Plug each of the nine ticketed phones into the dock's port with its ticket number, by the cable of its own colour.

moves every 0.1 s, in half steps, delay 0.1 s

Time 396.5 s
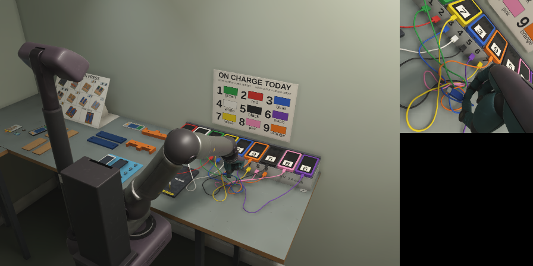C530 R534727546503600493545505589000t517540606i519554609m507545562r490543556l478542551e483626461

R503492553499576496500e446466620
R504492554499576496500
R506492554499576496500
R504494554497576495500
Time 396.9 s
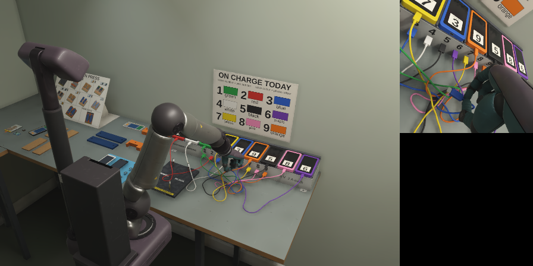C530 R534726555500600491579505562000t517540606i519554609m507545562r490543556l478542551e476622480

R504496554496576497500
R503498553496576497500
R503500551496576499500
R503500551496576499500
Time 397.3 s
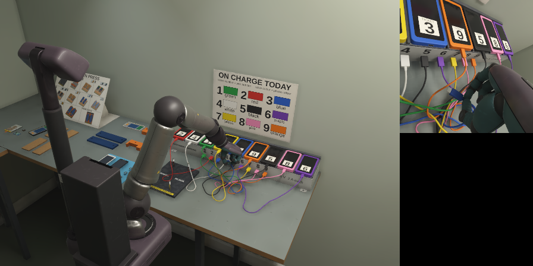C530 R535726564497599490597505522000t517540606i519554609m507545562r490543556l478542551e479626494

R503500551496576501500
R501500551498574502500
R502508547498570502500
R502516545498564500500
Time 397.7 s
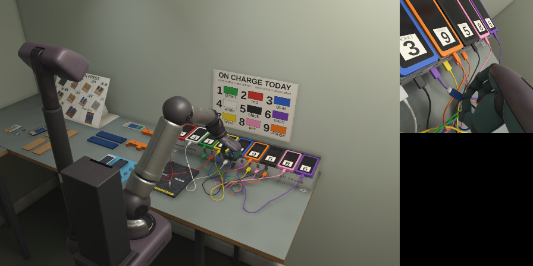C530 R536726573492599491597506477000t517540606i519554609m507545562r490543556l478542551e484634509

R501530539498554500500
R502544533498542500500e527560564
R500542522498528502500
R502528513
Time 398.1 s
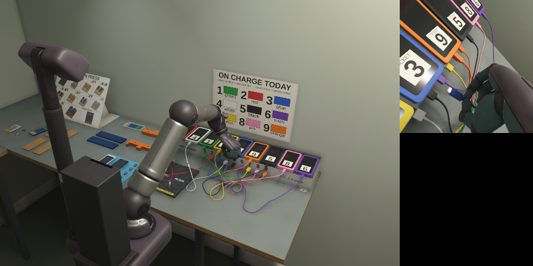C530 R536732580489599492586505449000t517540606i519554609m507545562r490543556l478542551e488643521

Rt503519487i504482486r500500499
Rt502515491i503485490m500500499l500500499
Rt502511494i503489493
Rt502511493i502489493
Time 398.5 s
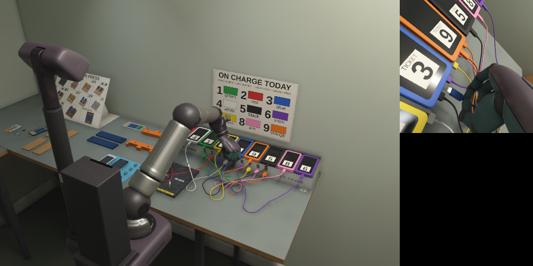C530 R536734581488599492584506445000t517540607i519554609m507545562r490543555l478542550e489645522

Rm500500501
hold
hold
R501498496
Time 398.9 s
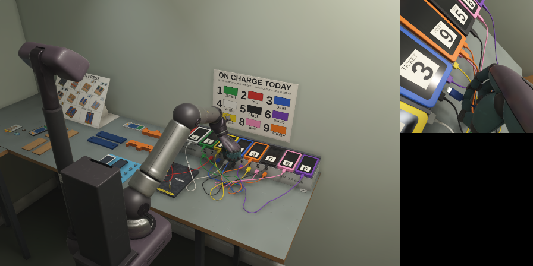C530 R536734581488599492584506445000t518540607i519554609m507545562r490543555l478542550e489645522

hold
hold
R502496500503496494500
R501492504504492489500
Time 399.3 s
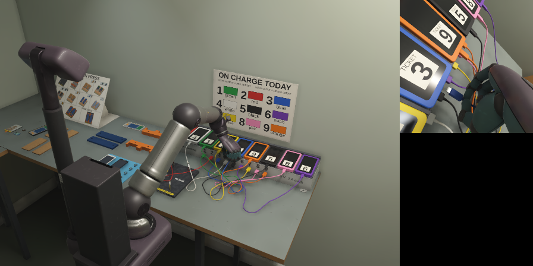C530 R536734581488599492584506445000t518540607i519554609m507545562r490543555l478542550e489645522

R503492507502490488500
R505494507
R506496509501496496500
R506498509
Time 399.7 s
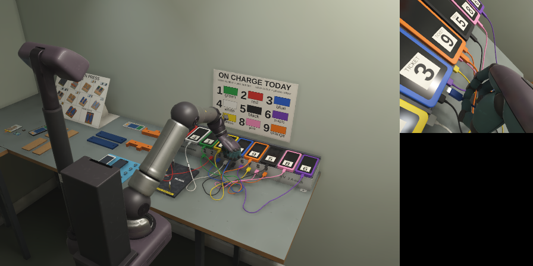C530 R537733582494600493586501449000t518540607i519554609m507545562r490543555l478542550e487644522

R506498511
R506498509
hold
R503498505t502514491i502487491r500500501l500499501
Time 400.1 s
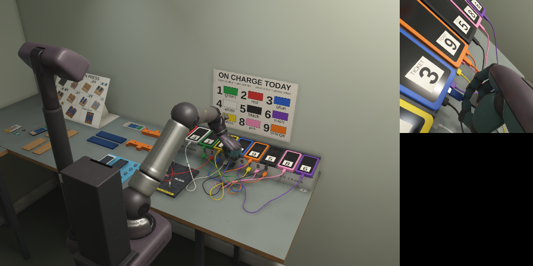C530 R538733584495600493586501450000t517540607i519554609m507545562r490543555l478542550e488645523

Rt503516489i503485489
Rt503518487i503483487
Rt504520486i504481486
Rt504522484i505479484
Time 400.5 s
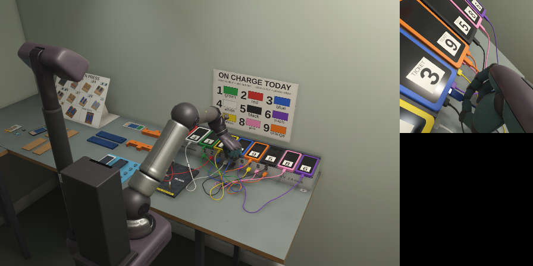C530 R538733584495600493587501450000t517540607i519554609m507545562r490543556l478541551e488645523

R500500500t505523483i505478483
R495500493
R492498486i506478482
R491498480
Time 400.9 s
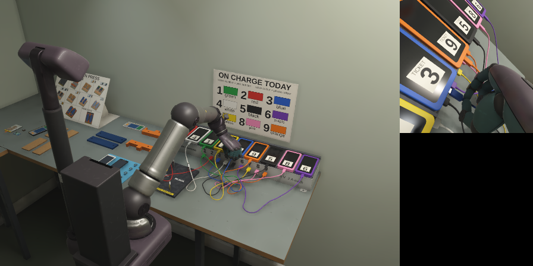C530 R538733584495600493587501450000t517540607i519554609m507545562r490543556l478541551e487644523

R491498480t504520486i505481485r500500499
R494498487500502500500t503516490i504485489m500500499r500501498l500501499
R497498493t502512493i503488492
hold
